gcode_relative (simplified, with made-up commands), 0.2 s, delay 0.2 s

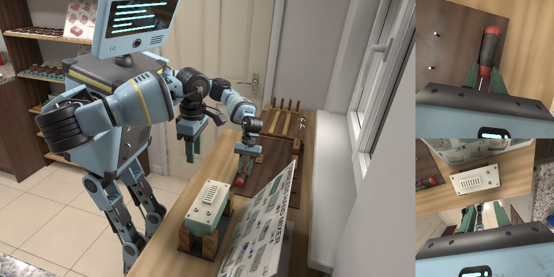R 462 -293 323, 1 1 -100, 0 -100 -1, 39. L 548 75 29, 1 -43 -90, -100 -1 -1, 28. Base. Camera 714 -910 760, -28 82 -50, 94 33 2

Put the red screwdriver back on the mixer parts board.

T2 G91 G1 X-0.7 Y6.5 Z17.6 A0.5 B0.0 C0.1 S41.9
